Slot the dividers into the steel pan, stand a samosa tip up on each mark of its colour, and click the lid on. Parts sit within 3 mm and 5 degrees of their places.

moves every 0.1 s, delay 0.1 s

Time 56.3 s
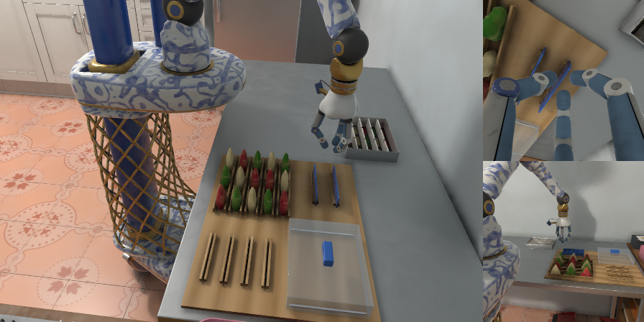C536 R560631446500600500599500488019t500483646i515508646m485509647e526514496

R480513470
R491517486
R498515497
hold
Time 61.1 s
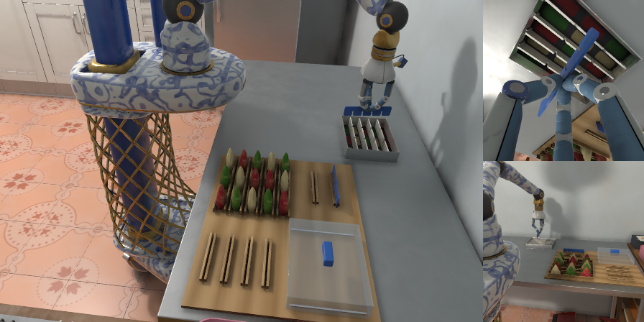C536 R597628493500600503497503400000t500491646i505504645m494504646e538527532

R507523509
R502520503500502499500
R500511500
hold
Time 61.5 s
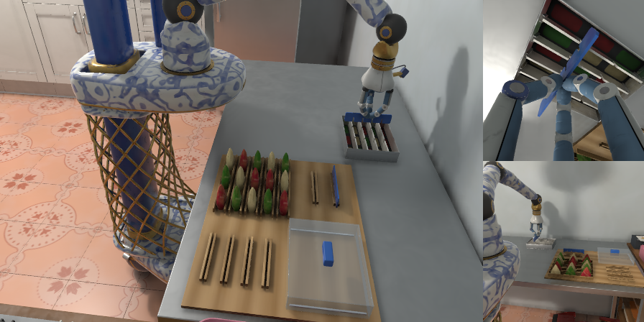C536 R599637496500600503488503401000t500491646i505504645m494504646e541533534

hold
hold
hold
R501502498499500503500
R502504497498500506500
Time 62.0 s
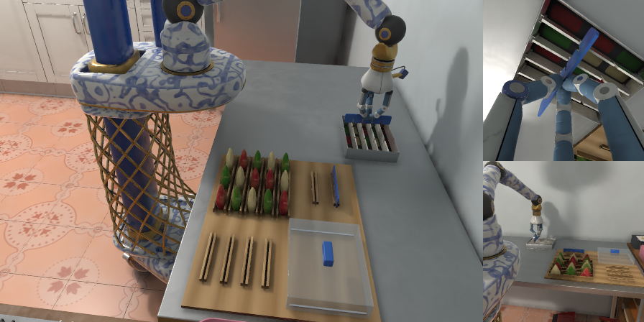C536 R600637496500600503488503401000t500491646i505504645m494504646e541534534

R502504497498500506500
R501504498499500504500
R501505500500500502500
R501507500
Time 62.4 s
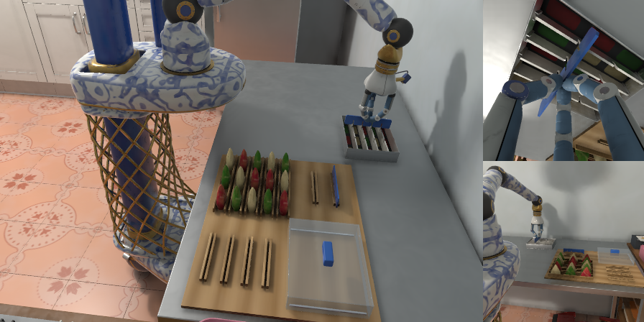C536 R600639495493600501488500401000t500491646i505504645m494504646e543539533

R501504500
R501502500
R501501500500500497500
R499503500500500495500
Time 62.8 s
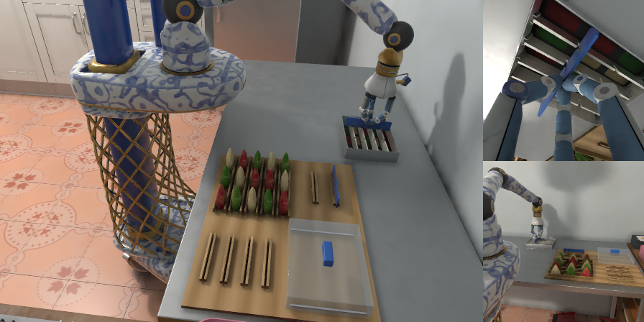C536 R601641495493600501488501401000t500491646i505504645m494504646e544541533

R498502500
R498502500
R499506500
R500510500
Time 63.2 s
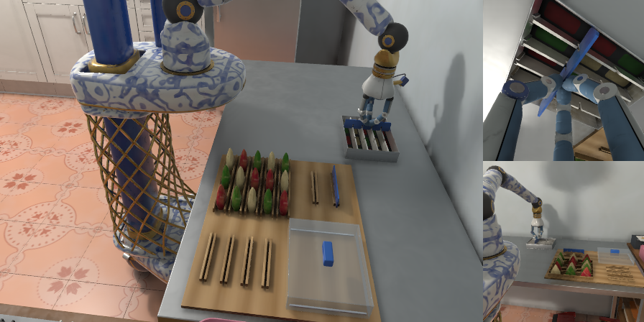C536 R600642495497600501488501401000t500491646i505504645m494504646e543539533

R500508500
hold
hold
hold
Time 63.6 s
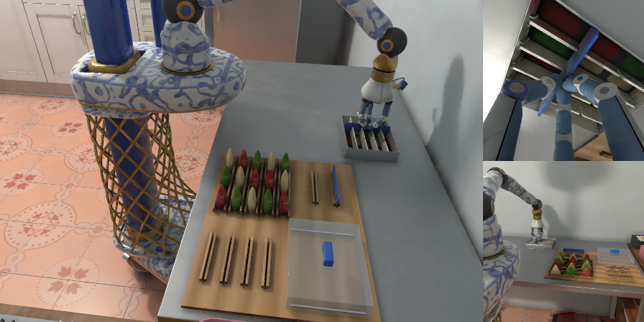C536 R600645495497600501488501401000t500491646i505504645m494504646e543540533

R500499500t500517490i481488484m521488484
R500498500t500506497i493496496m508495496
Rt500499500i501500500m499500500
R500499500t500499500i501500500m499500500
R500499500t500499499i501501499m498501499
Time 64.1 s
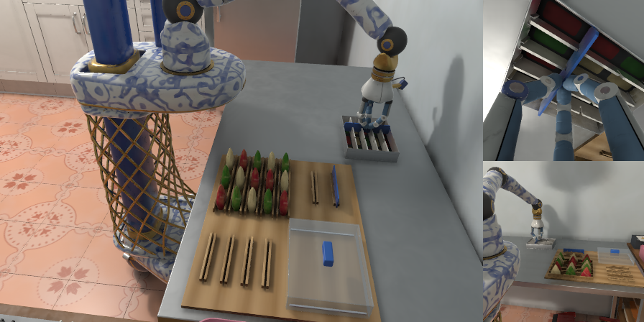C536 R600644495497600501488501401001t500490646i506505646m494505647e543540533

Rt500499499i501501499m498501499
R500499500t500497499i502501499m498501499
R500499500i502501500m498501500
R500498500
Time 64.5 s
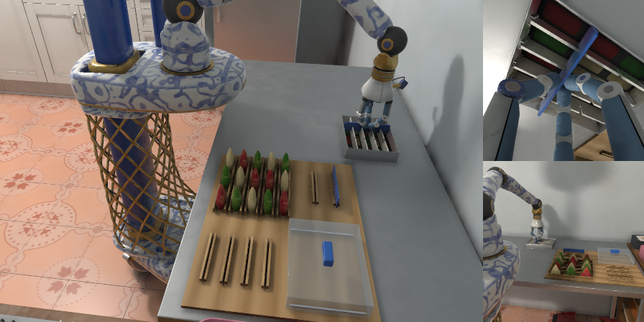C536 R600644495497600501488501401006t500487646i507506645m491506646e543540533

R500497500t500500501i503501501m497501501
R500491500i504501501
R499483499500499499500t500497501i506502501m495502501
R496473495500496499500e494484503
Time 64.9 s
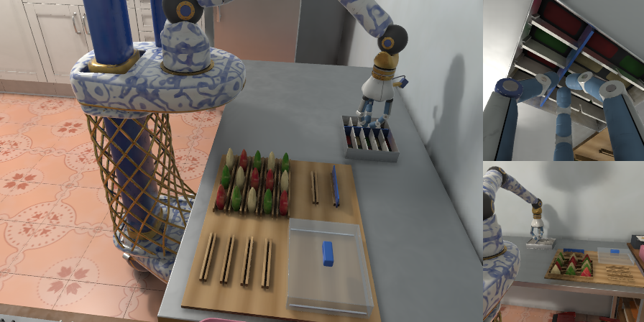C536 R600642495497600501488501401010t500486646i510507646m489507646e543539533

R494469489500493500500e492481500
R490478482500488500500i502501500
R487491475500483500500
R485498473500481500500
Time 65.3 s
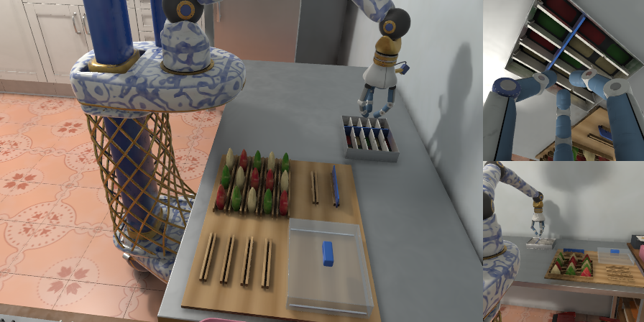C536 R598632491498600501499501400018t500482647i514508646m485508647e540531532

R485500473499481500500
R485500473499482500500
R484500473500482500500
R485500473500481500500
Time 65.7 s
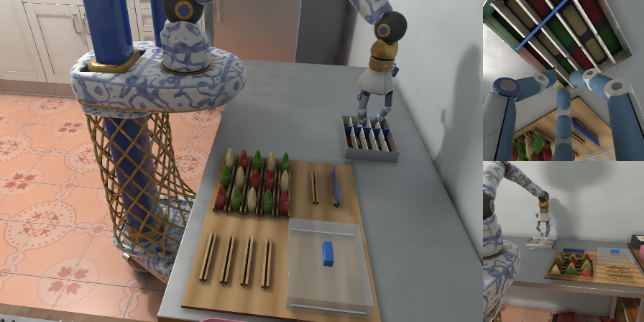C536 R591631480498600500526501403019t500482647i515509646m485509647e539527525

R485499473500481500500
R485500473500482500500
R484500473500482500500
R484500473500481500500
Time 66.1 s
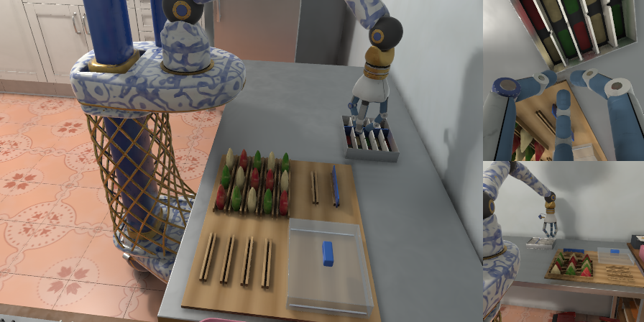C536 R585631469498600500551501414019t500482647i515509646m485509647e537524517

R485499473500481500500
R485499473500481500500e496497483
R485500473500481500500
R485500474500482500500
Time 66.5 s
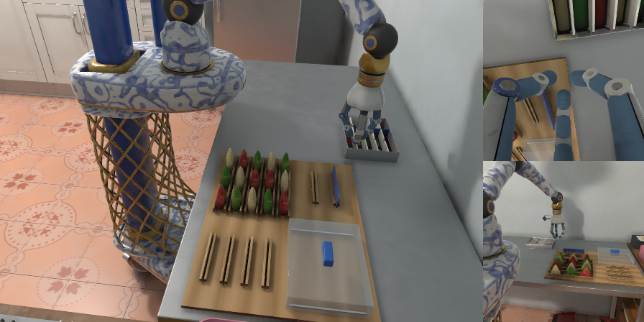C536 R578631457499600500573501431019t500482647i515509646m485509647e535522508

R485500473500482499500
R484500473499481499500
R485500474499481500500
R485499474500482500500
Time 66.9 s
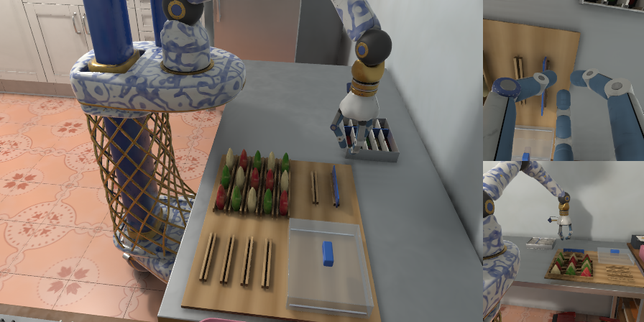C536 R572631446500600500589500454019t500482647i515509646m485509647e533521499

R485500473500482500500
R485505474500482500500
R487511478500484500500
R492516486500490500500
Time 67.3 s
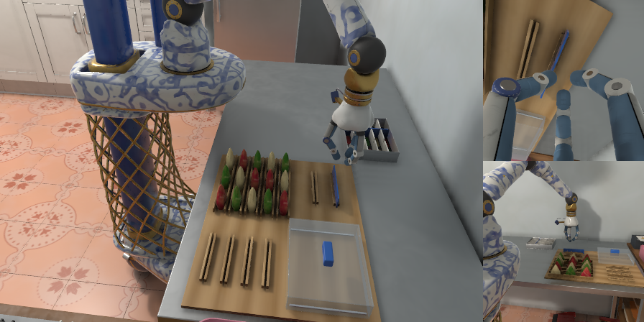C536 R566632435500600500598500479019t500482647i515509646m485509647e529521490

R497517494
R500511500
R500504501
hold
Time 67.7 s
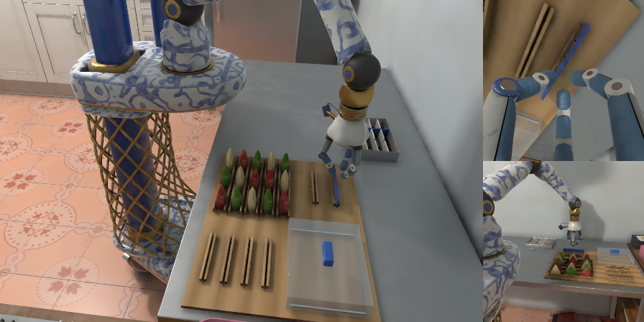C536 R564638432500600500599500488019t500482647i515509646m485509647e529525486

hold
R500507500
R499515500t500503500i498499500m503498500
R499519499t500505500i496498500m505497500
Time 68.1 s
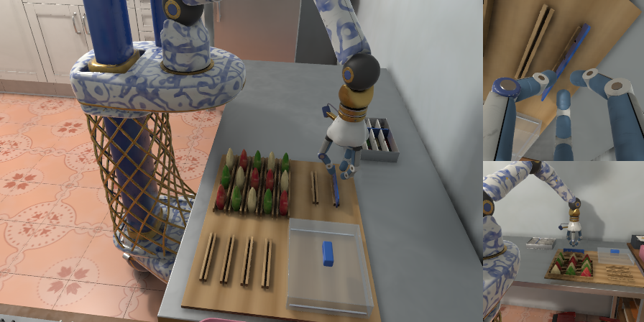C536 R563639432500600500599500488019t500482647i515509646m485509647e530526485

R500518500t500505500
R500511500t500505500i496498500m505497500
R500504500499500499500t500505500i496498500m505497500
R500500500t500505500i496497500m505497500
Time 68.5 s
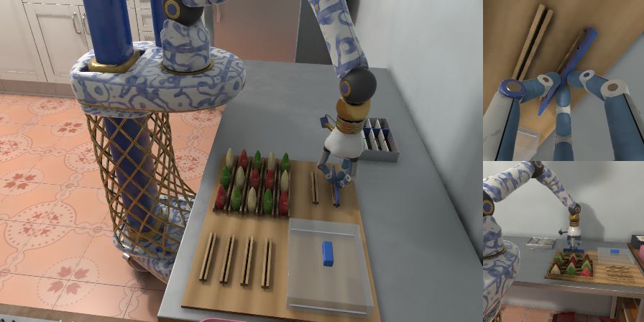C536 R563646432500600500599500488009t500488647i512507646m490506647e531530483

Rt500500499i496497500m501499499
Rt500499499i496497500
Ri495497500
Rt500505498i495497497m506496497
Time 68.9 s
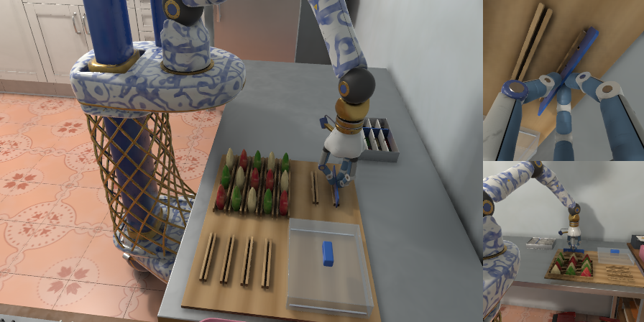C536 R563646432500600499599500488005t500488647i508505647m492505647e531529484

Rt500514493i485491489m517490490
R500498500t500522487i476486479m526485480
R500492500t500523486i474484477m527484477
R500483500
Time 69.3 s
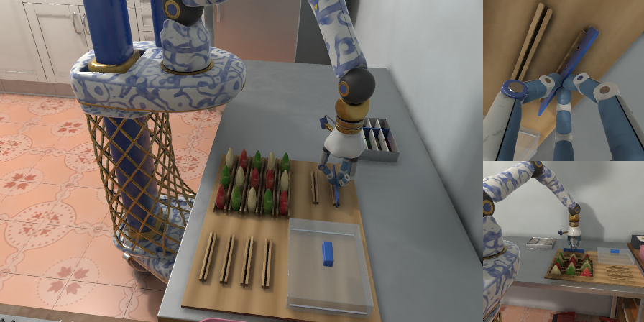C536 R563646432500600499599499488000t500490646i505504646m494504646e531529484

R500469500i475485478e495484510
R501460502500501500500t500522486
R505463508501507500500
R509473514501513501500
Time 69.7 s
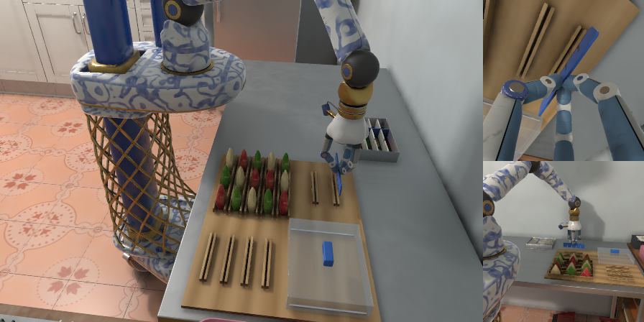C536 R564635432501600499599499487000t500491646i505504646m495504645e528523487

R513486518500517501500
R514495520500518501500
R514499520500518500500
R514500520500518500500
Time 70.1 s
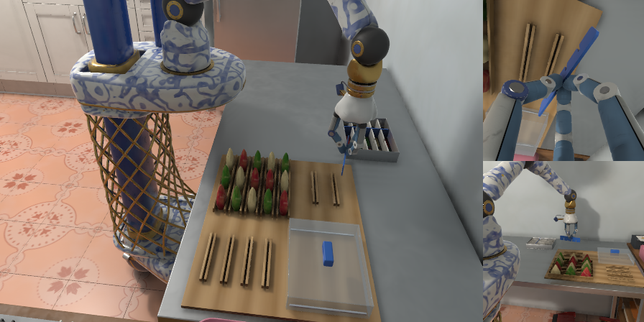C536 R568627439500600499594500466000t500491646i505504646m495504645e530520495

R514501520500519500500
R515500520500519500500
R514500520501518500500
R514500520501518500500
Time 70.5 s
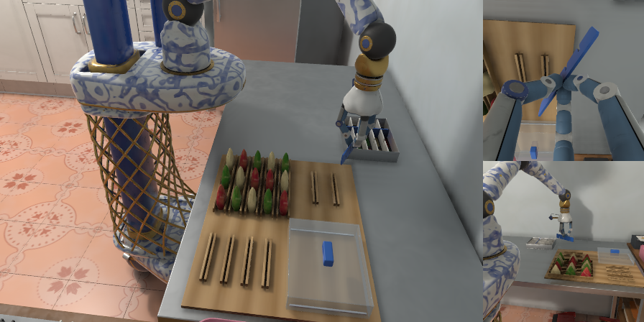C536 R574627447499600499581500441000t500491646i505504646m495504645e533521502

R514500520500518500500
R514500521500518501500
R514499521500519501500e508508519
R514500520500519500500
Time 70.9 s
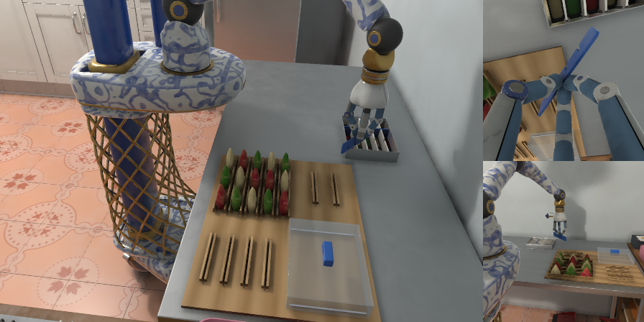C536 R580627456498600500563501422000t500491646i505504646m495504645e535523508

R514500520500518500500
R514500519500518500500
R515499520500518500500
R514500521500518500500
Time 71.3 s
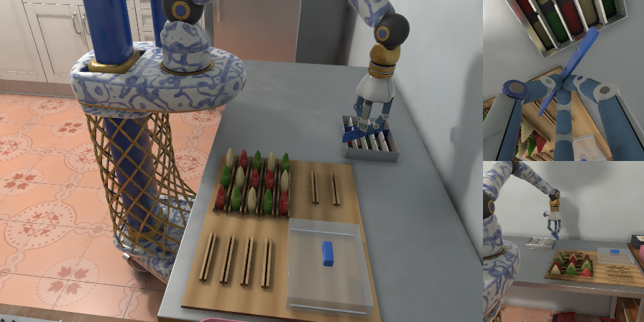C536 R586627464498600500539501408000t500491646i505504646m495504645e538526515

R514500520500518500500
R514500520500519500500
R514500520500519500500
R513502519500518500500
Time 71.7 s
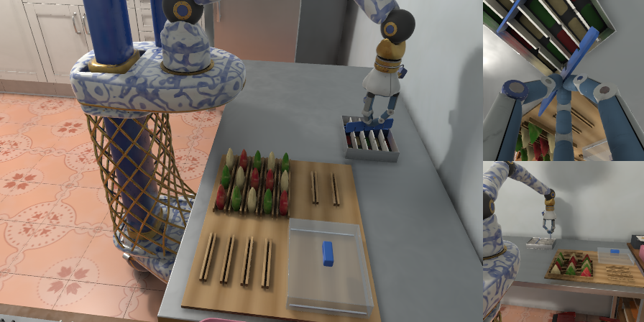C536 R593627472497600500513501401000t500491646i505504646m495504645e540529521

R512510517501515500500
R509520513501512500500
R506523507
R502519503500502500500
